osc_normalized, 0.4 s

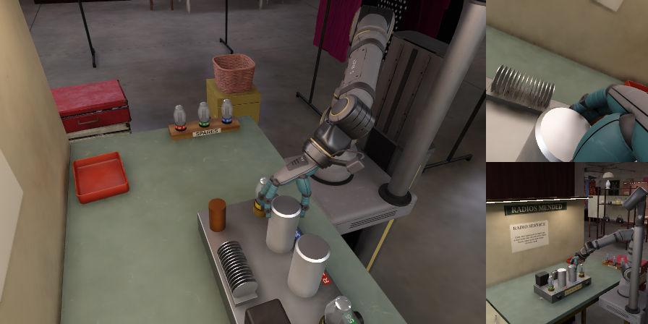R 358 252 152, 11 30 -95, 94 -34 0, 51, tips 12 8 104, 18 72 105, 3 72 105. Base. Camera 605 622 618, -30 -72 -62, -94 35 4

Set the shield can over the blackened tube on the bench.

[0.000, 0.001, 0.229, 0.000, 0.000, 0.000, 0.10, -0.003, 0.007, -0.006, -0.001, -0.010, -0.006, 0.003, -0.010, -0.006, 0.000, 0.000, 0.000]
